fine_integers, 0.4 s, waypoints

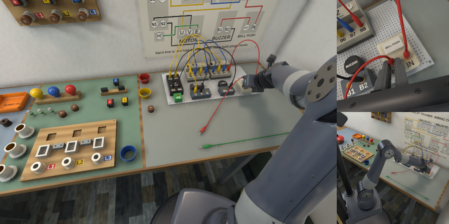R 652 18 55, 62 20 -76, 31 -95 0, 10. Base. Head 20 52. Camera 12 179 545, 58 21 -79, 34 -94 0
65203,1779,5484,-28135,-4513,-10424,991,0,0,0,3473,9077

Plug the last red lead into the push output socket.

65181,1763,5591,-28164,-4571,-10318,2491,24,-2,5,3346,9075
